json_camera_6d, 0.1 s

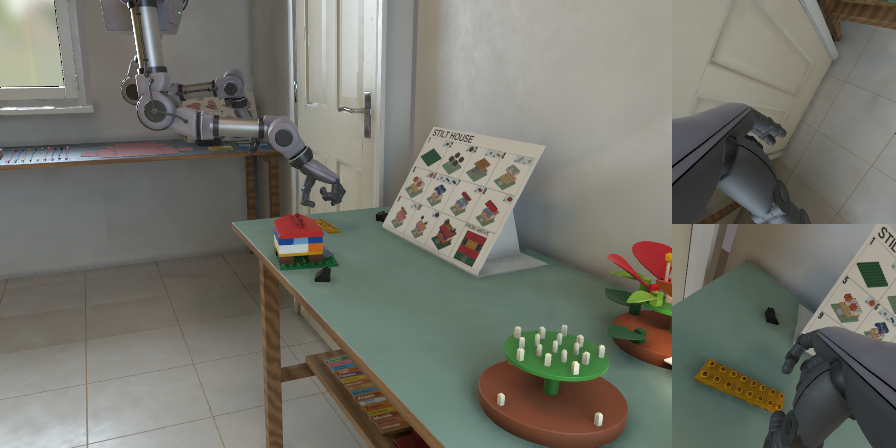R -33 -43 1556, 0 96 26, 97 -6 24, 27, tips 15 18 108, 24 76 110, 5 44 74, -11 40 66, -27 37 59. L -352 -286 2119, -49 77 41, -87 -42 -25, 96, tips 15 12 123, 26 -105 124, 5 -106 125, -16 -106 122, -39 -101 104. Base. Camera 428, 0 -97 -26
{"right": {"position": [-0.033, -0.043, 1.556], "rotation": [-0.249, -0.257, 0.934, 0.968, -0.062, 0.242], "gripper": 0.027, "thumb": [0.015, 0.018, 0.108], "index": [0.024, 0.076, 0.110], "middle": [0.005, 0.044, 0.074], "ring": [-0.011, 0.040, 0.066], "little": [-0.027, 0.037, 0.059]}, "left": {"position": [-0.352, -0.286, 2.119], "rotation": [0.016, 0.483, -0.875, -0.870, -0.424, -0.250], "gripper": 0.096, "thumb": [0.015, 0.012, 0.123], "index": [0.026, -0.105, 0.124], "middle": [0.005, -0.106, 0.125], "ring": [-0.016, -0.106, 0.122], "little": [-0.039, -0.101, 0.104]}, "base": [0.000, 0.000, 0.000]}

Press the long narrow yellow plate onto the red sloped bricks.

{"right": {"position": [-0.031, -0.024, 1.581], "rotation": [-0.241, -0.257, 0.936, 0.971, -0.059, 0.234], "gripper": 0.027, "thumb": [0.015, 0.018, 0.109], "index": [0.023, 0.075, 0.110], "middle": [0.005, 0.044, 0.074], "ring": [-0.012, 0.040, 0.066], "little": [-0.027, 0.037, 0.059]}, "left": {"position": [-0.352, -0.286, 2.119], "rotation": [0.016, 0.483, -0.876, -0.870, -0.425, -0.250], "gripper": 0.096, "thumb": [0.015, 0.012, 0.123], "index": [0.026, -0.105, 0.124], "middle": [0.005, -0.106, 0.125], "ring": [-0.016, -0.106, 0.122], "little": [-0.040, -0.102, 0.103]}, "base": [0.000, 0.000, 0.000]}
